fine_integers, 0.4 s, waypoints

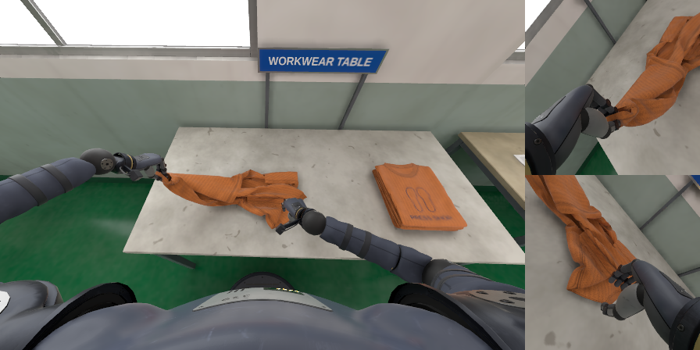R 410 -109 81, 3 1 -100, 95 30 4, 42, tips 15 18 125, 21 75 126, 4 75 125, -13 76 122, -28 79 110. L 515 393 223, 0 0 -100, -90 44 0, 0, tips 14 -35 124, 22 -49 125, 3 -49 127, -13 -47 122, -28 -90 109. Base. Head 0 55. Camera 123 0 792, 57 0 -82, 0 -100 0
41049,-10885,8102,18395,25211,450,4224,1510,1810,12458,2095,7549,12557,376,7519,12521,-1270,7590,12191,-2792,7892,10953,51481,39251,22310,16556,-26659,-3,0,1437,-3478,12427,2240,-4923,12537,348,-4912,12653,-1264,-4744,12195,-2778,-9032,10885,0,0,0,10,9608

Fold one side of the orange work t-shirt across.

41144,-10474,5771,19557,24220,524,3518,1509,2143,12409,2095,7316,12507,384,7390,12471,-1271,7435,12189,-2789,7571,10954,51374,39334,22280,16565,-26661,-12,0,1717,-5266,11809,1962,-3944,12164,459,-4225,12325,-1245,-4804,12122,-2734,-9032,10895,1,1,7,-8,9605
